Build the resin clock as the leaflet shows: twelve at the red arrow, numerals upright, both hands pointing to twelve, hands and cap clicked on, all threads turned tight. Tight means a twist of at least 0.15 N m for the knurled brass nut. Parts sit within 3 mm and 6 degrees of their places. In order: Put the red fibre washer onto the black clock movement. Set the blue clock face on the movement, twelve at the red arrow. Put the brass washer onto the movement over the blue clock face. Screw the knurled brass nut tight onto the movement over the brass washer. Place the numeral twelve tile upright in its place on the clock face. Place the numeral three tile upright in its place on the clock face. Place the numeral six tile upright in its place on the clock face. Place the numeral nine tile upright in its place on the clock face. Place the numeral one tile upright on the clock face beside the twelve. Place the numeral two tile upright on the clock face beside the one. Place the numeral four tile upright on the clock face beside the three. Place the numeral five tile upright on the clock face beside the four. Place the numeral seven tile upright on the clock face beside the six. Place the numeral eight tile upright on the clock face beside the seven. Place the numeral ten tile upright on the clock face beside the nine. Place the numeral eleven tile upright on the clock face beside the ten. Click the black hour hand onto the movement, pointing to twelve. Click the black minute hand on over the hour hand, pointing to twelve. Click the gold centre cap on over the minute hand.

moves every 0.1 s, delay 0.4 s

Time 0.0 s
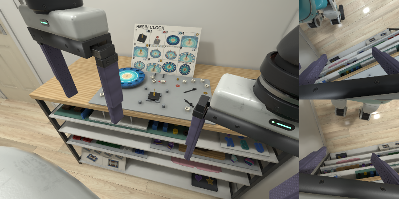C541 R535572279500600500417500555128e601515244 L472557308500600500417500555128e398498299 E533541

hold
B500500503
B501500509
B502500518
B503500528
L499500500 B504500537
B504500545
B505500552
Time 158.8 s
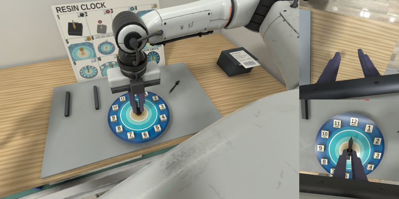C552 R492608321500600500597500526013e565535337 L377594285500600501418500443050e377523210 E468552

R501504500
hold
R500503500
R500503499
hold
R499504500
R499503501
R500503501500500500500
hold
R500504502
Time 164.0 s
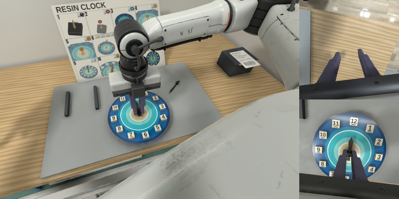C552 R492611321500600500597500526013e565537337 L377594285500600500418500443050e377523210 E468552

R500500500
hold
hold
hold
R500498500500500500510
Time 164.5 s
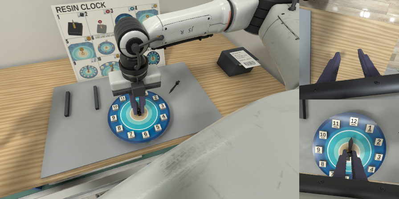C552 R492610321500600500597500526013e565537337 L377594285500600500418500443050e377523209 E468552

R500498500500500500509
hold
hold
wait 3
R500490500
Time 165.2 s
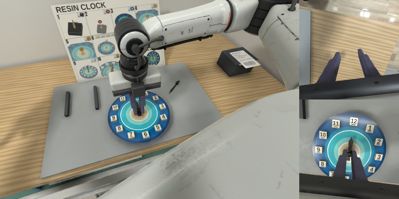C552 R492611321499600500597500526013e565537337 L377594285500600500418500443050e377523209 E468552

R501476500500499499500
R508474508500488499500
R516480518500474500504
R524491526500463500500
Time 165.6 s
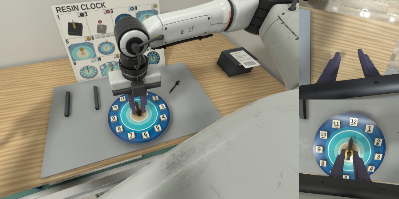C552 R492610321499600500597500526022e565537337 L377594285500600500418500443050e377523210 E468552

R528501530500456500500
R529506531500452500500
R529507532500451500500
R530508532500452499500e526502490
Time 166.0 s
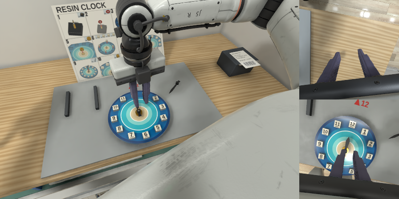C552 R496600325500600500590500544022e570533336 L377594285500600500418500443050e377523210 E468552

R530509532501452499500
R529510531501452500500
R529511531500452500500
R530513532500452499500
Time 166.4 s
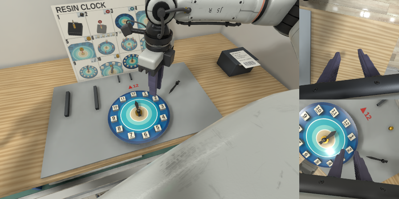C552 R508602339499600500539500592026e584536333 L377594285500600501418500443050e377523210 E468552

R529515532501452500500
R523516525501461500500e508502495
R516515516500474499500
R508510508500487499500
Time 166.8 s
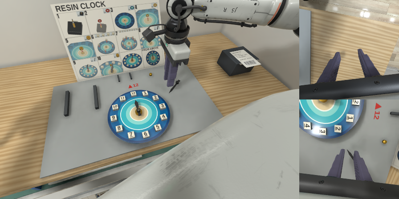C552 R522605353500600500468500595026e593537328 L377593285500600501418500443050e377523210 E468552

R502504503501496500500
hold
hold
hold
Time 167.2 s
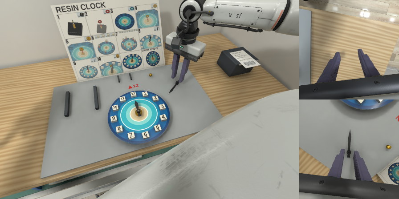C552 R532613364500600500422500562026e597540326 L377594285500600501418500443050e377523210 E468552

R499506500500499500500
R499512500500498500500
R500513499
R500510500500500500474
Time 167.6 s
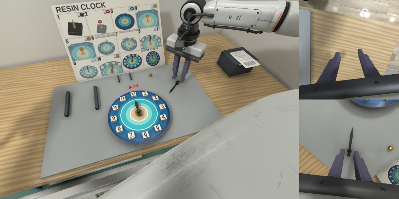C552 R533614364500600500419500559026e597540326 L377594285500600500418500443050e377523210 E468552

R500506500
R500503500
R500502500
hold
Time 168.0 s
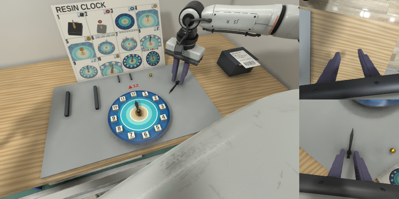C552 R532618364500600500418500558026e597541326 L377594285500600500418500443050e377523210 E468552

hold
R495490495500507500500
R488479488500518500500
R479474478500532500500
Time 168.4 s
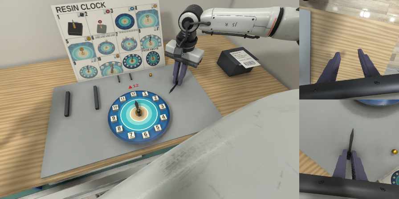C552 R532620364500600500418500558013e596541326 L377594285500600501418500443050e377523210 E468552

R472477470499544500500
R469481467499549500500e485492508
R469485467500550500500e483491509
R469488466500551500500e479494510
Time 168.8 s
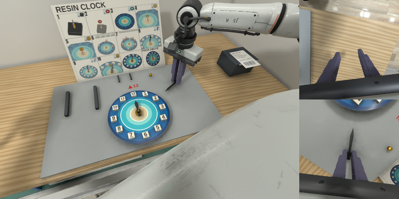C552 R529614361500600501432500573013e596540326 L377594285500600500418500443050e377523210 E468552

R469491466499551500500e478494510
R469493467499551501500
R469493467500551501500
R469495466500551500500
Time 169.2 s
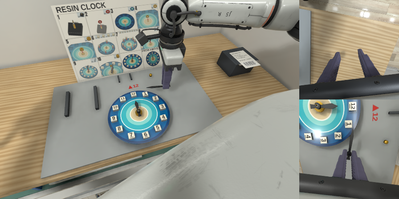C552 R515606346500600501499499600013e590537330 L377594285500600500418500443050e377523210 E468552

R470497468500549500500
R477500475500539500500
R485503483499527501500
R492504491499514501500
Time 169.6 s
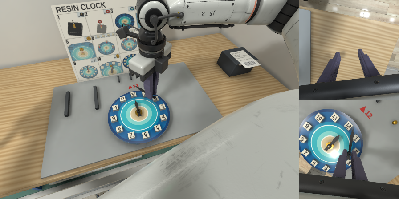C552 R501602331500600501569500572013e578535334 L377594285500600500418500443050e377523210 E468552

R497503498
R500502500
hold
hold
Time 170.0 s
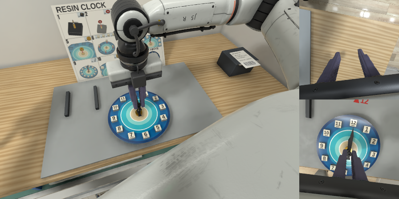C552 R492603321500600500596500528013e566534337 L377594285500600500418500443050e377523210 E468552

hold
R500503500
R500506500
R500506500
R500504500
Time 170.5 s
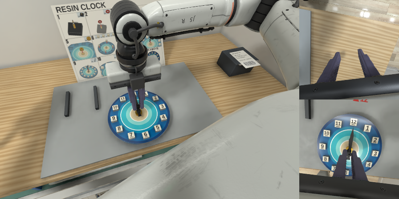C552 R492604321500600500596500527013e565535337 L377594285500600500418500443050e377523210 E468552

R501504500
R501504500
R500504500
hold
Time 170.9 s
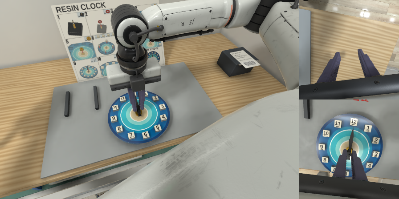C552 R492605321500600500596500527013e565536337 L377594285500600500418500443050e377523210 E468552

R500500500
hold
hold
R500502500
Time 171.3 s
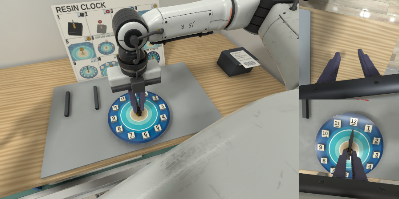C552 R492607321500600500596500527013e565536337 L377594285500600500418500443050e377523209 E468552

R500504500e500498500
R500505500
R500506500
R500509500
R500511500
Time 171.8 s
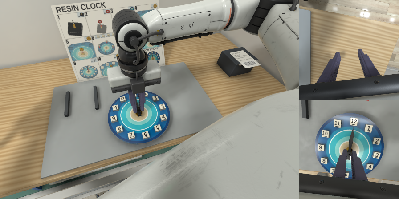C552 R492608321500600500596500527013e565537337 L377594285500600500418500443050e377523210 E468552

R500513500
R500515500
hold
R500512500
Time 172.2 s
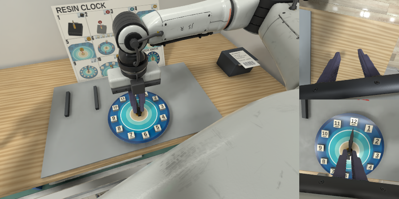C552 R492608321500600500596500527013e565536338 L377594285500600501418500443050e377523210 E468552

R500507500
R500503500
R500499500
R500496500
R500495500
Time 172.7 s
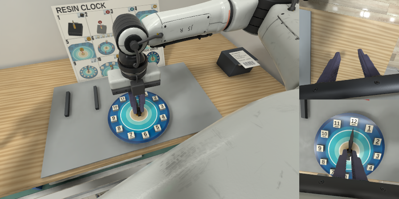C552 R492609322500600501596500527013e565537338 L377594285500600501418500443050e377523210 E468552

R500496500
hold
hold
R500500500
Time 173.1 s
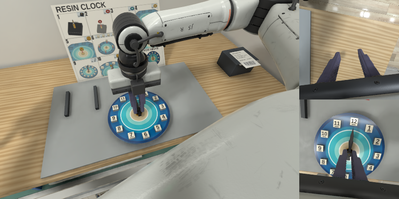C552 R492608321500600500596500527013e565536337 L377594285500600500418500443050e377523209 E468552

hold
hold
hold
R500498500500500500510
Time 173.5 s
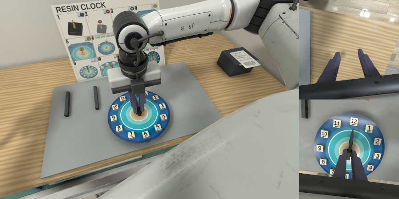C552 R492608321500600500596500527013e565536337 L377594285500600500418500443050e377523209 E468552

R500498500500500500509
hold
hold
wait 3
R501492502
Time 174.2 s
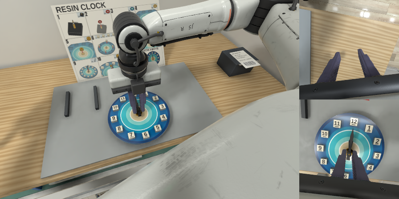C552 R492608321500600500596500527022e565536337 L377594285500600500418500443050e377523210 E468552

R502479507500500500503
R504480523
R508491543
R511502554
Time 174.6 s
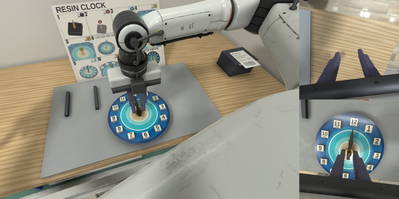C552 R492608321500600500596500527022e565536337 L377594285500600500418500443050e377523210 E468552

R511509556
R511514556
R510516555
R510518554
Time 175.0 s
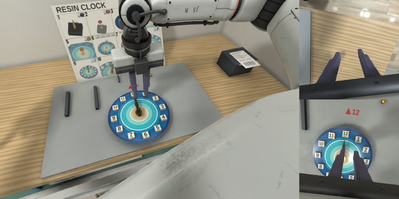C552 R495601335500600500596500527025e569534337 L377594285500600501418500443050e377523210 E468552

R510519554
R508517545
R506513532
R503508518
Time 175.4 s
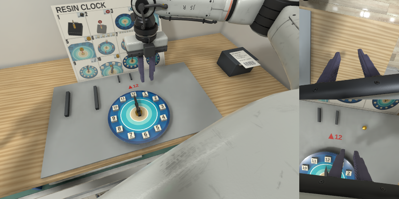C552 R500607359500600499596500527025e571537336 L377594285500600501418500443050e377523210 E468552

hold
hold
hold
hold
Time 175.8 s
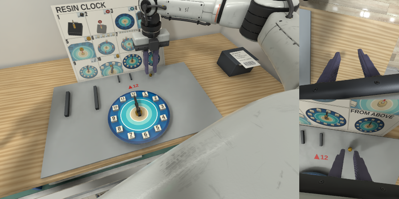C552 R503614377500600499596500527025e567541337 L377594285500600500418500443050e377523209 E468552

R499506501
R499513500
R500514500
R500511500500500500475
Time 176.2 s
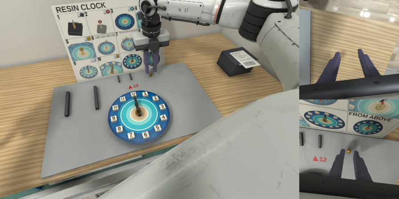C552 R503614377500600500596500527025e567541337 L377594285500600500418500443050e377523210 E468552

R500506500
R499503500
hold
hold
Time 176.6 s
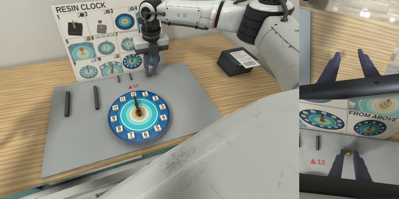C552 R503619378500600500596500527025e566543337 L377594285500600500418500443050e377523210 E468552

R500501499
hold
hold
R498492491e503494500
R496483480e509487499
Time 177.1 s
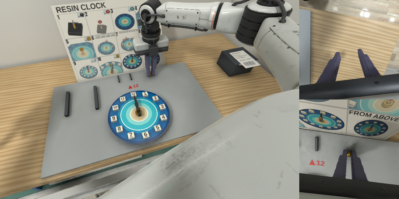C552 R503620378500600500596500527012e566543337 L377594285500600500418500443050e377523210 E468552

R494477467e512487498
R492477455
R490478450
R490480448
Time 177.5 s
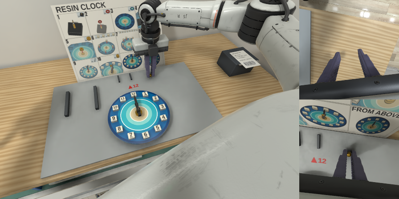C552 R502617374500600500596500527012e567542337 L377594285500600500418500443050e377523209 E468552

R490483447
R490485447
R489488446
R489492448
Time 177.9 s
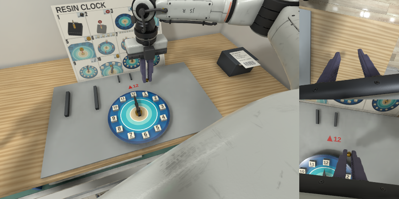C552 R498608355500600501596500527012e571537336 L377594285500600500418500443050e377523210 E468552

R492499459
R495505474
R498506487
R499505496
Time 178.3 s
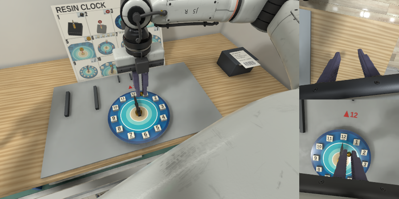C552 R494602331500600501596500527012e570535337 L377594285500600500418500443050e377523210 E468552

R500502500500500500500
hold
hold
R500502500
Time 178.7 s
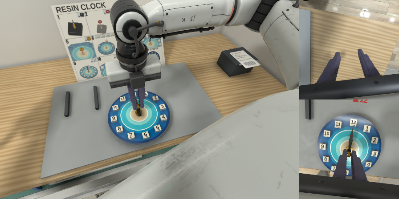C552 R492603321500600500596500527012e565535337 L377594285500600500418500443050e377523210 E468552

R500504500
R500505500
R500504500
R500503500
hold
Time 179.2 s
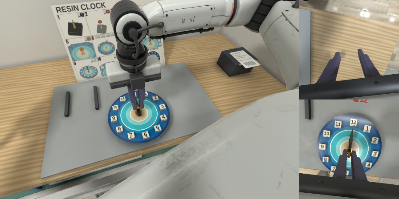C552 R492604321500600500596500527012e565535337 L377594285500600500418500443050e377523210 E468552

hold
R500503500
R500506500
R500508500
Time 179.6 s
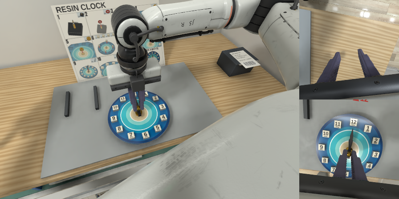C552 R492605321500600500596500527012e565536337 L377594285500600501418500443050e377523210 E468552

R500510500
R500512500
R500514500e498502500
hold
R500510500
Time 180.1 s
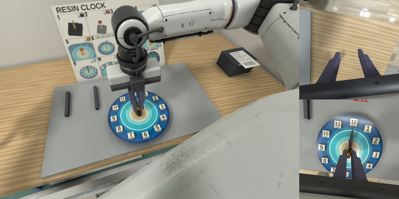C552 R492606322500600501596500527012e565536338 L377594285500600501418500443050e377523210 E468552

R500506500
R500502500
R500498500
R500496500
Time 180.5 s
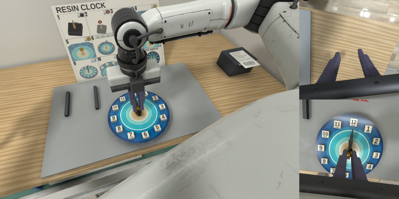C552 R492607322500600501596500527012e565536338 L377594285500600501418500443050e377523210 E468552

R500495500
hold
hold
hold
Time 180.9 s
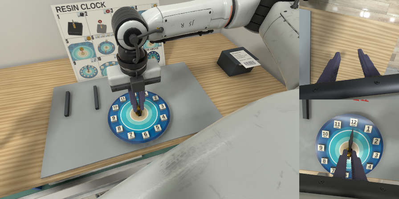C552 R492606321500600500596500527012e565535337 L377594285500600500418500443050e377523209 E468552

R500500500
R500502500500500500510
R500501500500500500509
hold
hold
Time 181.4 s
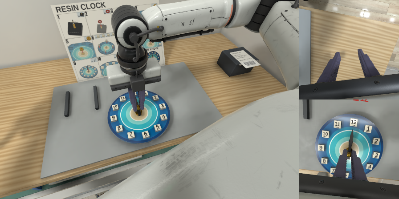C552 R492606321500600500596500527012e565535337 L377594285500600500418500443050e377523209 E468552

R500499500
R501488500
R505477499500500500540
R523474498500500500540
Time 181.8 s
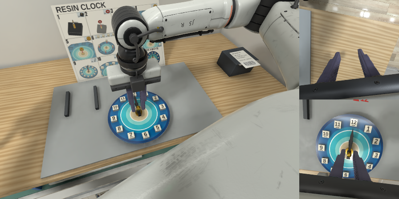C552 R492606322500600500596500527022e565535337 L377594285500600500418500443050e377523210 E468552

R541476497500500500540
R550479497500500500540
R552482497500500499540
R552483497500500499519
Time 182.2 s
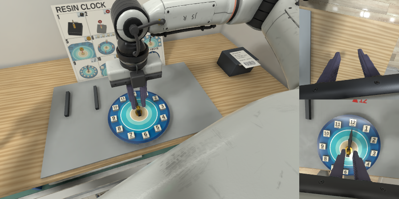C552 R493601321500600500596500527021e566533337 L377594285500600500418500443050e377523210 E468552

R550484496
R540488497499500499500
R528492498
R514497499
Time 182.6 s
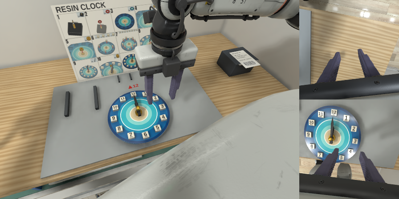C552 R513591320499600501596500527061e587531331 L377594285500600500418500443050e377523210 E468552

R504499500
hold
hold
hold
